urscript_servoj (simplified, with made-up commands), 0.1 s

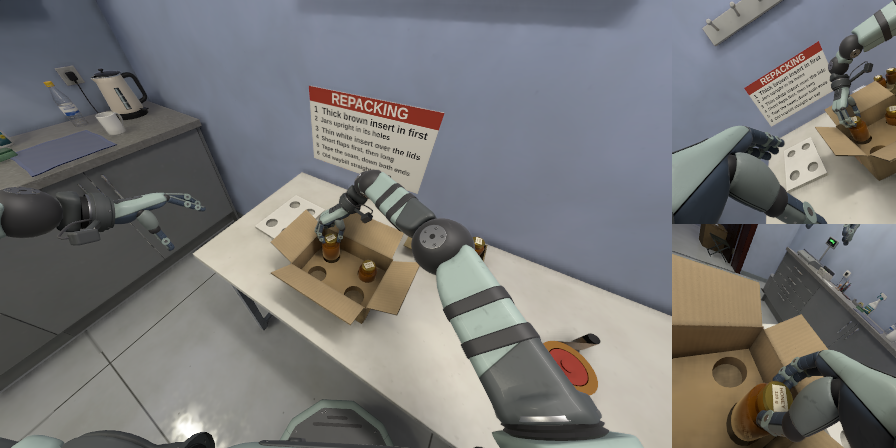R joints 97 -6 52 30 32 -69 -100, 575 39 123, -22 1 -97, 1 100 0, 32, tips 13 16 104, 21 59 105, 5 61 106, -8 36 47. L joints 155 90 55 109 63 -25 -71, 450 339 300, 10 -42 -90, -91 33 -25, 81, tips 13 10 103, 18 -89 104, 3 -89 105, -11 -90 102. Torso joints 713. Base. Head 2 46. Camera 135 6 647, 69 3 -72, 4 -100 0
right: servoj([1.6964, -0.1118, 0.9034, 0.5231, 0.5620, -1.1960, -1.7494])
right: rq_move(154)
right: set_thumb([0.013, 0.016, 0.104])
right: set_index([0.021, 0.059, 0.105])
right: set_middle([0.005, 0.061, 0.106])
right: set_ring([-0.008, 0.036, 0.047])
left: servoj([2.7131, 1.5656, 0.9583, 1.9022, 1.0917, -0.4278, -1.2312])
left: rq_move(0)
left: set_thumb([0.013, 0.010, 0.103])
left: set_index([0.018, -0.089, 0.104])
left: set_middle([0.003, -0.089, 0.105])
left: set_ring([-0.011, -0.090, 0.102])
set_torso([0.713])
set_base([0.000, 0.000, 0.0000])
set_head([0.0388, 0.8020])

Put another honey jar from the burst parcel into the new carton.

right: servoj([1.7013, -0.0850, 0.9369, 0.5736, 0.5790, -1.1455, -1.7760])
right: rq_move(201)
right: set_thumb([0.015, 0.044, 0.095])
right: set_index([0.019, 0.047, 0.102])
right: set_middle([0.005, 0.046, 0.100])
set_base([0.000, 0.000, -0.0003])
set_head([0.0404, 0.8031])
